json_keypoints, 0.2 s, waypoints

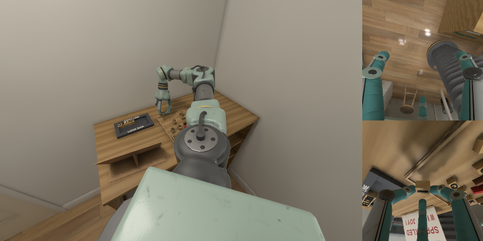R 329 -629 918, -1 36 -93, -88 44 18, 30, tips 0 -24 147, 20 13 146, -18 10 145. L 423 160 1089, 0 0 -100, 0 -100 0, 142, tips 0 82 147, 71 -41 147, -71 -41 147. Base. Head -74 43. Camera 47 -82 1415, 20 -70 -68, -96 -27 0
{"right": {"points": [330.6, -672.2, 1030.2, 351.4, -639.9, 913.8, 307.5, -617.9, 922.8], "thumb": [0.0, -24.0, 146.6], "index": [20.3, 13.2, 146.3], "middle": [-17.9, 10.2, 145.3]}, "left": {"points": [422.8, 160.1, 1208.5, 422.7, 79.2, 1088.4, 422.6, 241.3, 1088.7], "thumb": [0.0, 82.0, 146.6], "index": [71.1, -41.1, 146.5], "middle": [-71.1, -41.0, 146.5]}, "base": [0.0, 0.0, 0.000], "head": [-1.292, 0.751]}

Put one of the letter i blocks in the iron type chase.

{"right": {"points": [365.4, -650.1, 1037.4, 386.0, -621.2, 921.4, 358.8, -599.6, 927.3], "thumb": [0.0, -21.3, 145.8], "index": [17.6, 9.5, 144.8], "middle": [-18.4, 10.6, 145.3]}, "left": {"points": [422.8, 160.3, 1208.6, 422.7, 79.3, 1088.5, 422.6, 241.4, 1088.6]}, "base": [0.1, 0.1, 0.000]}
